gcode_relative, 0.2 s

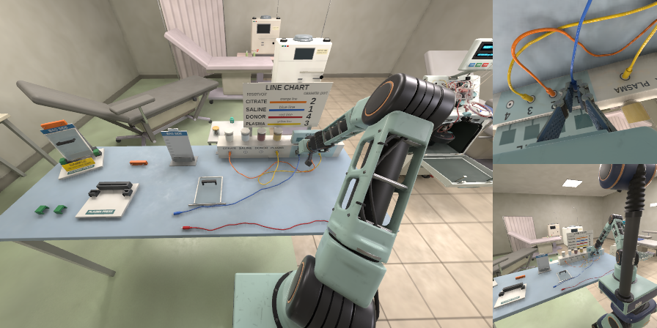R 688 -161 66, 62 3 -78, -4 100 1, 11. Base. Camera -3 135 675, 70 0 -71, 0 -100 0

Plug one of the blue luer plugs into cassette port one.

G91 G1 X2.4 Y0.9 Z1.1 A0.0 B0.0 C0.0 S0.5
